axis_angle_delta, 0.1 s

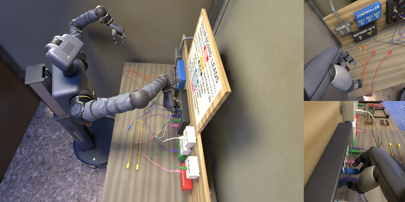R 626 -276 191, 50 -31 -81, -52 -85 0, 22, tips 12 21 124, 15 74 126, 6 43 74, -10 41 64, -22 40 58. L 384 291 361, -6 -25 -97, -97 26 -1, 24, tips 16 -20 125, 15 -74 126, 6 -43 74, -10 -40 66, -22 -39 59. Base. Camera 246 -743 1116, 22 52 -83, 95 -32 5

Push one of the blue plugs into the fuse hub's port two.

right position: 0.1 0.0 0.1; rotation: 0.11 -0.72 -0.69 0.1; gripper: 2.7; thumb: 0.4 -0.4 0.1; index: 0.0 0.0 0.0; middle: 0.0 0.0 0.0; ring: 0.0 0.0 0.2; little: 0.0 0.0 0.0
left position: 0.1 0.0 0.0; gripper: 2.4; thumb: 0.0 0.0 0.0; index: 0.0 0.0 0.0; middle: 0.0 0.0 0.0; ring: 0.0 0.0 0.0; little: 0.0 0.0 0.0
base: 0.0 0.0 0.0
